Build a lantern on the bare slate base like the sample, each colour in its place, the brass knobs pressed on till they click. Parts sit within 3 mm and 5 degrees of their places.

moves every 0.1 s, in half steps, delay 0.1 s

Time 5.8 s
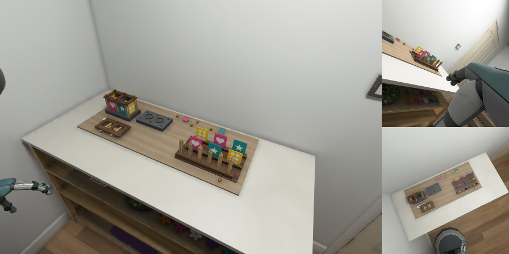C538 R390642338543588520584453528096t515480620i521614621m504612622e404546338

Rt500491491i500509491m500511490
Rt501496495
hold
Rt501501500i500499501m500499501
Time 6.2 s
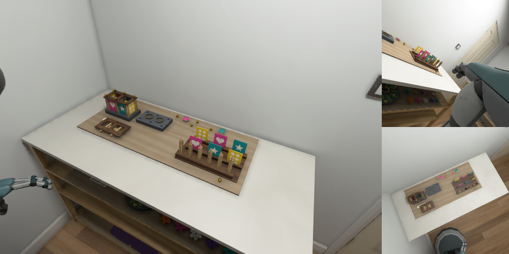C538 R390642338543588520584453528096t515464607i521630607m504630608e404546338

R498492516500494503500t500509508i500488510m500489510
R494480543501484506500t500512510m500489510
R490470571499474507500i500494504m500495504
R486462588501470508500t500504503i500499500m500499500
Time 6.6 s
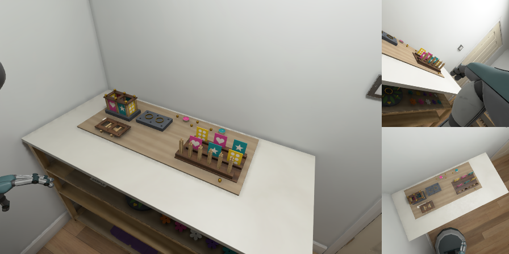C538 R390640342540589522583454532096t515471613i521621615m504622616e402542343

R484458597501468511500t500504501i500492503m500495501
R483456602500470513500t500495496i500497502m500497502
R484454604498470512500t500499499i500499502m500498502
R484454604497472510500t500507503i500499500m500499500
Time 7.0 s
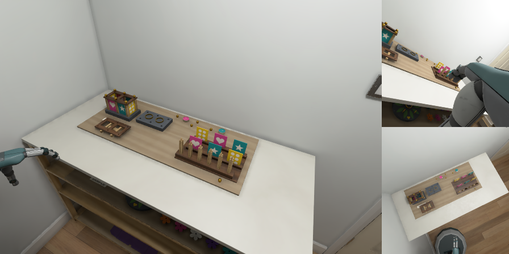C538 R386631364526592530577461551096t515474615i521616617m504617618e390518364

R482456603497476510500t501525509i499487504m500492502
R482456603498478512500t500501501i500501500m500501500
R482456603497480510500t500506502i500496502m500497501
R482456603497482510500t500488496i501507498m500504500
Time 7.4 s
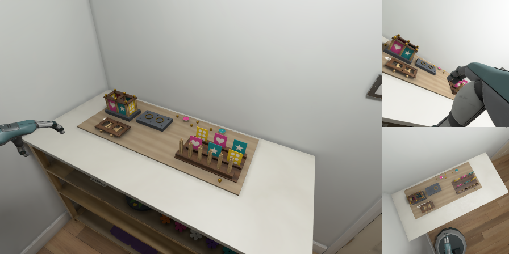C538 R383623383515594532570467564096t516489621i521610620m504614619e379501370

R481456605495482509500
R481454605495484509500i500505498m500503499
R482454603494486511500
R482456603494488511500
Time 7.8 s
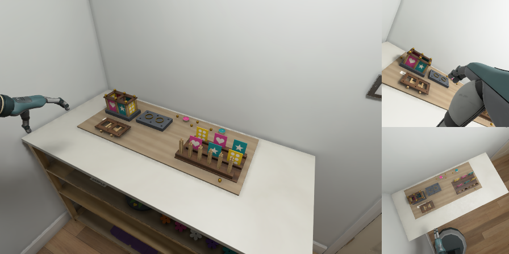C538 R378613407504596529563475574096t515477618i521616618m504617619e362480370

R482456603495490509500
R482456603495490509500
R482456603494490508500
R479456603494492508500
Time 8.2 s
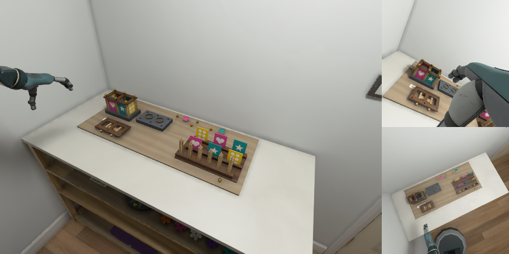C538 R375605426496597526559481579096t516477617i521617618m504617618e355474369

R479456603494492508500
R482458603494494508500
R482456603494494508500
R482456603492496507500
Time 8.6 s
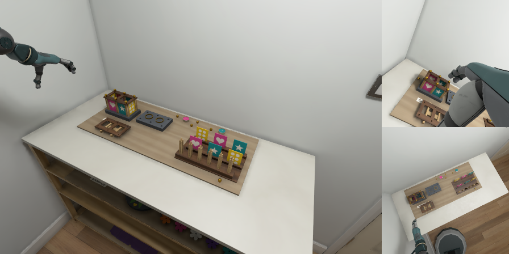C538 R371596447489597520555489583096t516477617i521617618m504617618e349472370

R482456603492496507500
R480458602492496507500
R483462589495498506500
R487470571496498505500
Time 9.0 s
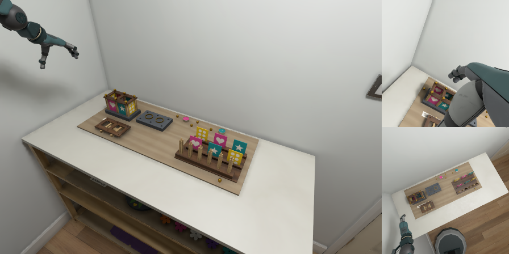C538 R367587468484598514553497585096t516477617i521617618m504617618e345476374

R492480545498500503500
R497490520
hold
hold
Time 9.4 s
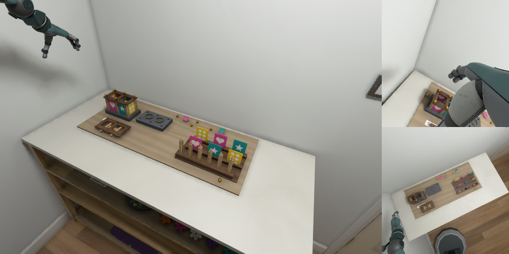C538 R365583479481598511552501585096t516477617i521617618m504617618e344480377

hold
B500500497
B500500490
B500500478
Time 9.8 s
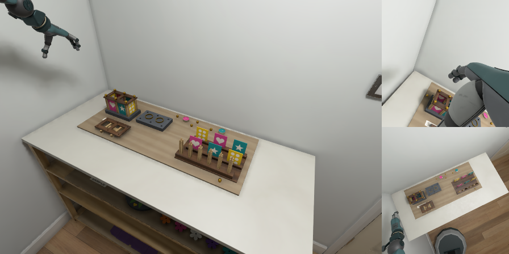C538 R366583478481598512553500585096t516477617i521617618m504617618e345480377

R503500500 B500500467
B500500456
R503500500 B500500448
R501500498 B500500439
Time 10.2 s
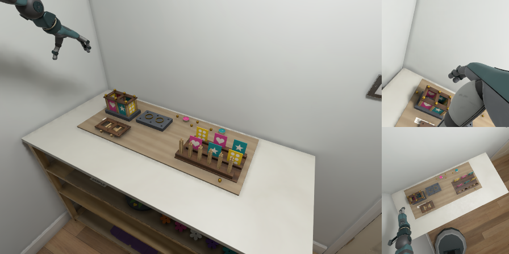C538 R381583474482598513560500580096t516477617i521617618m504617618e351480374

B500500432
R501500498 B500500426
B500500422
R501498498 B500500419
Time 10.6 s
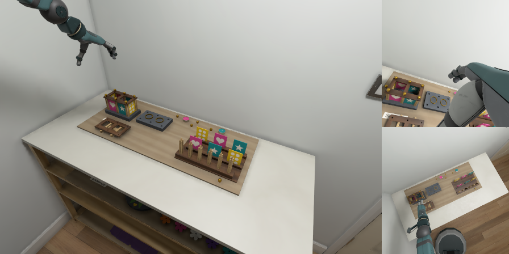C538 R414583458485598516574500567096t516477617i521617618m504617618e366480366

R501498498 B500500417
B500500417
B500500418
B500500420
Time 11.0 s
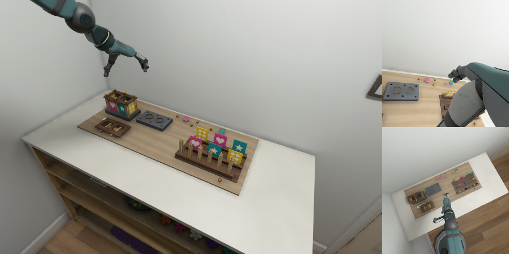C538 R450582430489598519588500548096t516477617i521617618m504617618e381480353

B500500425
B500500431
B500500438
B500500446
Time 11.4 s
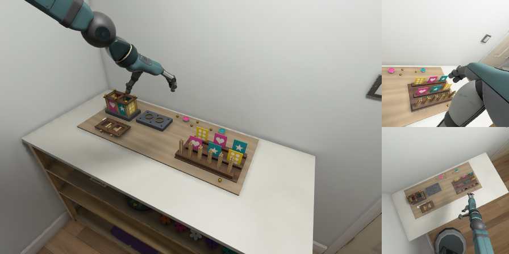C538 R476582398494598521596500528096t516477617i521617618m504617618e392480337

R499500502 B500500455
B500500466
R499500502 B500500476
B500500487
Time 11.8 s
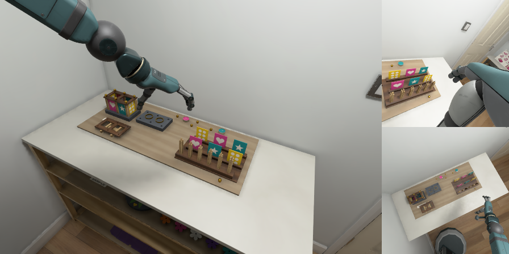C538 R488583376497598522599500514096t516477617i521617618m504617618e397480327

R499500502 B502500496
B508500500
B518500501
B528500500
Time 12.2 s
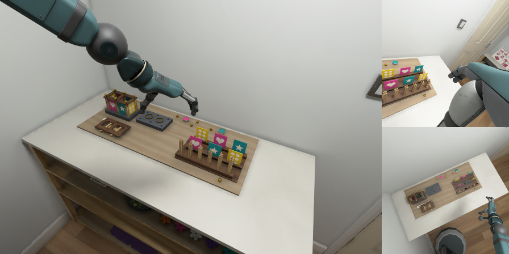C538 R490582372497597522599500512096t516477617i521617618m504617618e398480325

B538500500
B546500500
B553500500
B559500500
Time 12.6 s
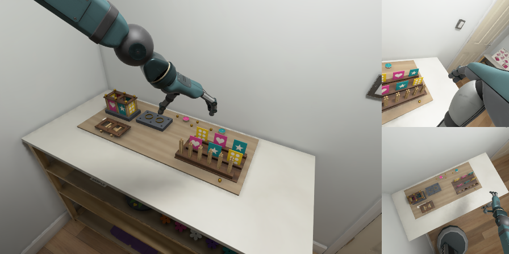C538 R505582373497597522599500512096t516477617i521617618m504617618e413480326

B564500499
B569500499
B571500499
B573500500
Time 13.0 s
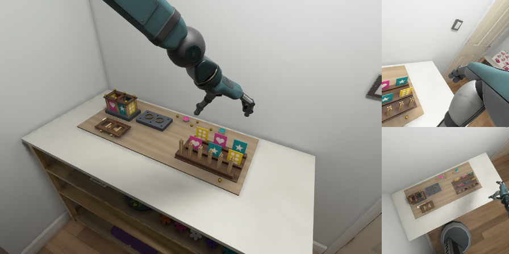C538 R531583373497598522599500512096t516477617i521617618m504617618e439480326

B572500500
B570500499
B567500499
B563500499
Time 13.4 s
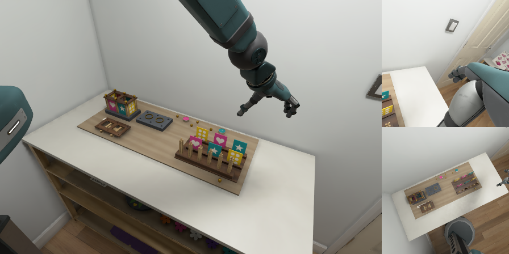C538 R565583374497598522599500512096t516477617i521617618m504617618e476480327

R497498500 B558500500
B551500500
B543500500
B534500499
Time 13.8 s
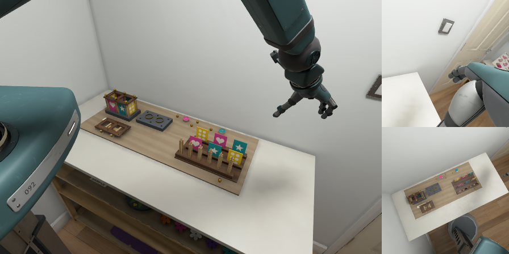C538 R587583375497597522599500512096t516477617i521617618m504617618e494480328

B525500499
B515500500
hold
B501500506
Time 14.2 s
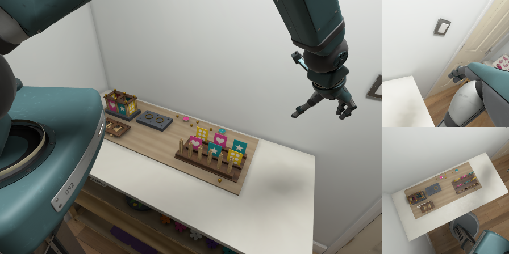C538 R598583375497597522599500512096t516477617i521617618m504617618e505480328

B500500515
B500500526
R502502501 B500500535
R499500502 B500500544
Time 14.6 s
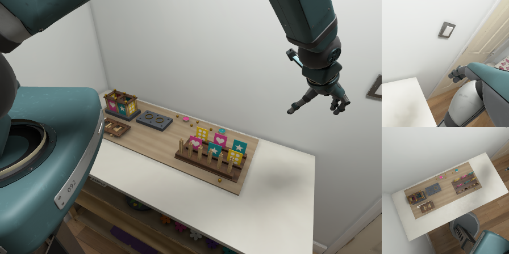C538 R595582381497597522599500515096t516477617i521617618m504617618e504480331

B500500553
R499498502 B500500561
R499500502 B500500568
B500500574
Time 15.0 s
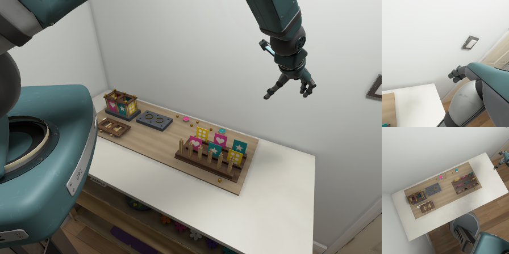C538 R581582405493597521596500530096t516477617i521617618m504617618e499480342

B500500578
B500500581
R500500500500498500500 B500500583
R499500502 B500500584
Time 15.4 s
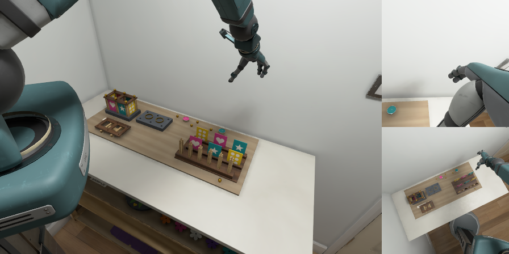C538 R549583441488597519585500553096t516477617i521617618m504617618e484480362

R499500502500500500500 B500500584
B500500583
B500500580
B500500576
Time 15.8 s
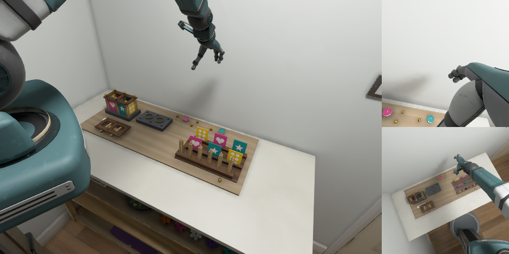C538 R516583465484598516572500570096t516477617i521617618m504617618e472480371

R501498498 B500500570
B500500564
R501500498 B500500556
B500500548
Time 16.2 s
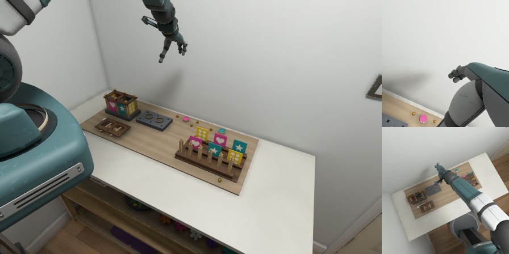C538 R480582480482598512556500583096t516477617i521617618m504617618e456480379

B500500539
B500500530
R503500500 B500500520
B500500510
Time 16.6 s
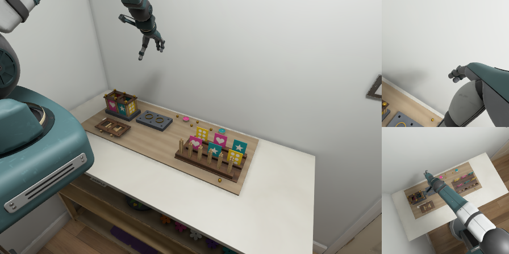C538 R459583485480598510545500589096t516477617i521617618m504617618e446480382

R503498500
hold
hold
hold
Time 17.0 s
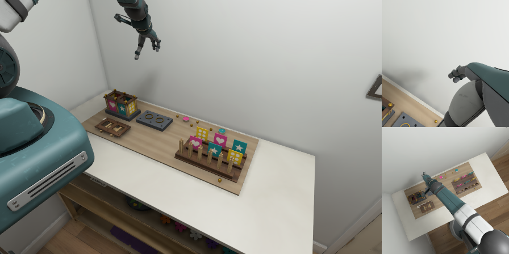C538 R456582486480598510544500590096t516477617i521617618m504617618e445480383

hold
R500502500
R501508498e500508500
R500516500e500518500
R500524500e500526500
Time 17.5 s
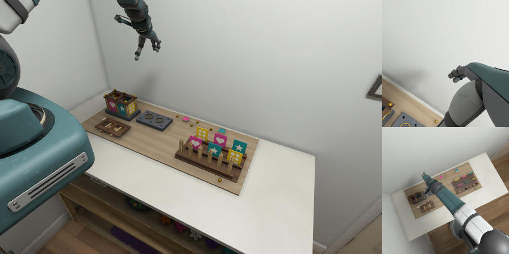C538 R456584486480598510544500590096t516477617i521617618m504617618e445481383

R500530500e500532500
R501540498e500540500
R500546500e500546500
R500552500e500550503
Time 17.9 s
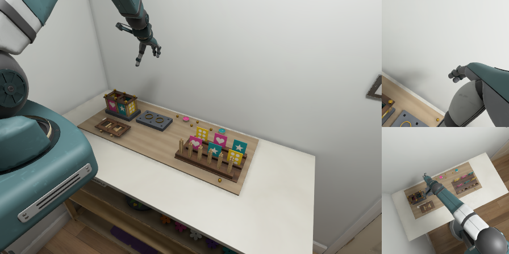C538 R456592486480598510544500590096t516477617i521617618m504617618e445490383

R500554500e500550503
R500552500e500548503
R500546500e502544501
R500540500e500540500
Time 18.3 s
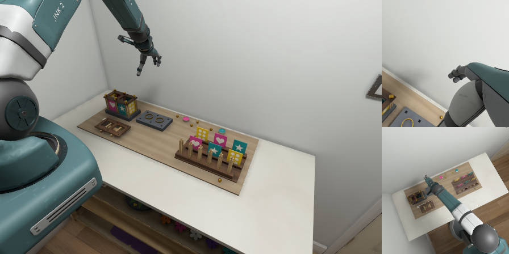C538 R456603486480598510544500590096t516477617i521617618m504617618e445500383

R501540498e500540500
R501538498e500540500
R500542500e500542500
R500540500e500542500
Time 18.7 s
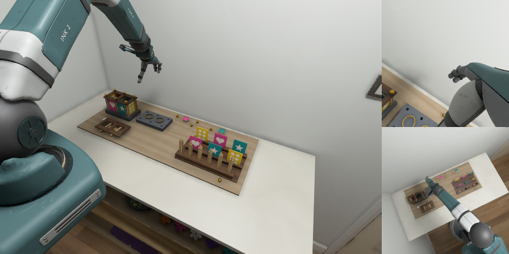C538 R456612486480598510544500590096t516477617i521617618m504617618e445508383

R500540500e500542500
R500542500e500542500
R500544500e500544500
R500542500e500544500
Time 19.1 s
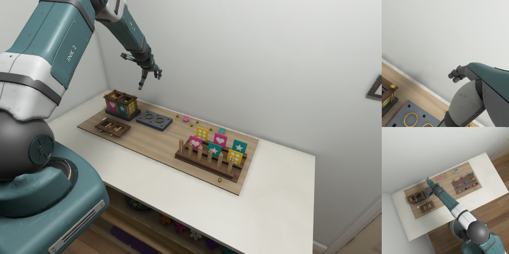C538 R456619486480598510544500590096t516477617i521617618m504617618e445515383

R500542500e500544500
R501542498e500542500
R501542498e500542500
R502544501e500544500
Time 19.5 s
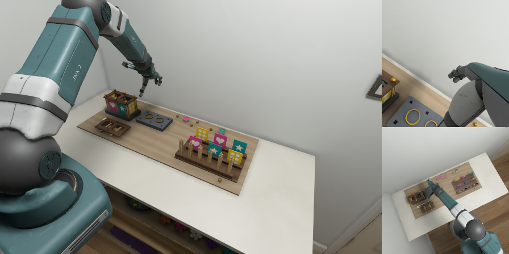C538 R456629486480598510544500590096t516477617i521617618m504617618e445526383

R500542500e500544500
R500544500e500544500
R500544500e500544500
R500544500e500544500
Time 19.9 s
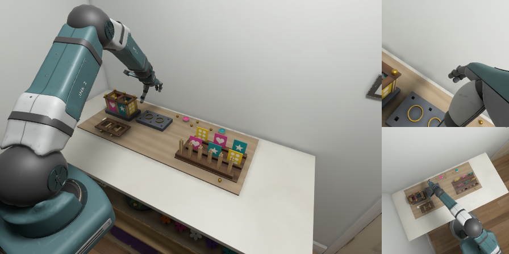C538 R456639486480598510544500590096t516477617i521617618m504617618e445536383

R500544500e500544500
R500542500e500542500
R500542500e500542500
R500540500e500540500
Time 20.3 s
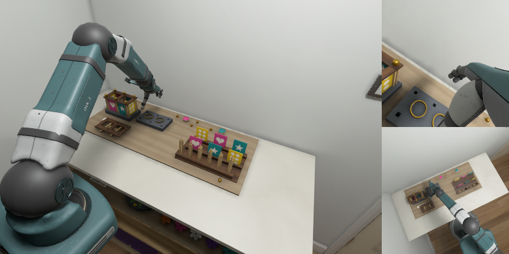C538 R456648486480598510544500590096t516477617i521617618m504617618e445545383

R501540498e500540500
R501538498e500540500
R500540500e500542500
R500540500e500542500
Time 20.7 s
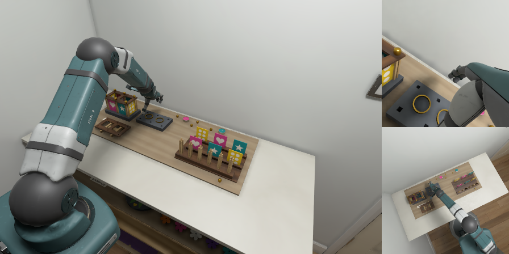C538 R456656486480598510544500590096t516477617i521617618m504617618e445553383

R500540500e500542500
R500536500e500540497
R500530500e500536497
R500520500e500524497
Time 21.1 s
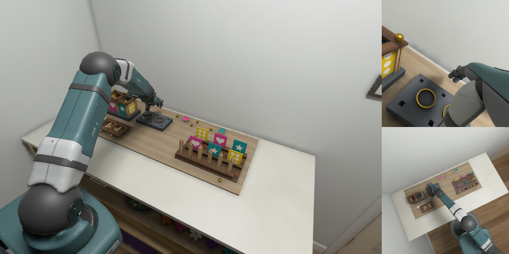C538 R456663486480598510544500590096t516477617i521617618m504617618e445559383

R500512500e500514500
hold
hold
hold
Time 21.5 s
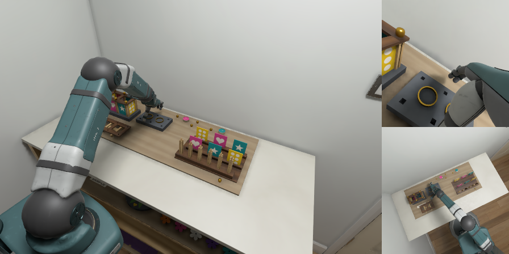C538 R456665486480598510544500590096t516477617i521617618m504617618e445563383

hold
R509520505
R517540508498502499500
R514550508
R506544505
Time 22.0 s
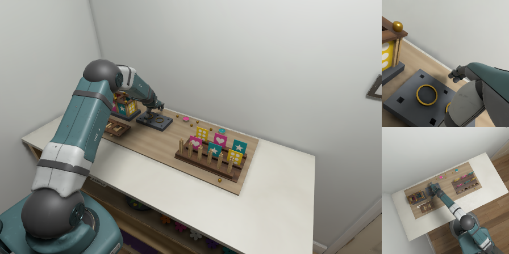C538 R457669487480598509544500590096t516477617i521617618m504617618e446566385

R501528498
hold
hold
Rt500504502i500496503m500495503
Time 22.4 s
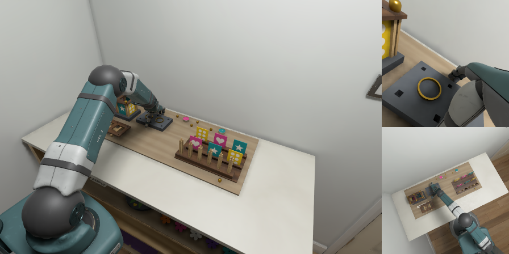C538 R458675487481598509544501590096t516477617i521617618m504617618e446570387

Rt500506503
Ri500495503m500496503
Ri500494504m500496503
Rt500501500i500494503m500496503
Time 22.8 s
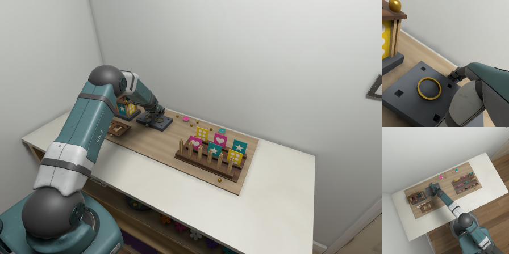C538 R458675487481598509544501590096t516482620i521613620m504613621e446570387

Rt500503502i500493503m500495503
Rt500504502i500498501m500494502
Rt500505502m500494501
Rt500503501m500495500
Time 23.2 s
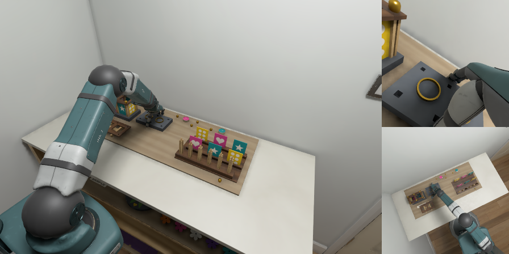C538 R458675487481598509544500590096t515485622i521608623m504606625e446570387

Rt500503501i500496501m500499500
R500500500500500500500t500510503i500491503m500497501
Rt500518504i500488504m500494501
Rt500520504i500488504m500493501
Rt500520504i499487504m500493501
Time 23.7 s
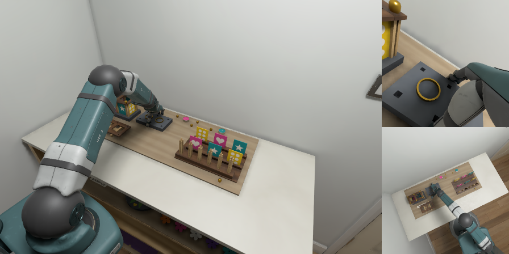C538 R458675487481598509544500590096t515487622i521607624m504605625e446570387

hold
hold
R502502491498494496500
R503502480495488491500
R506502469493484487500
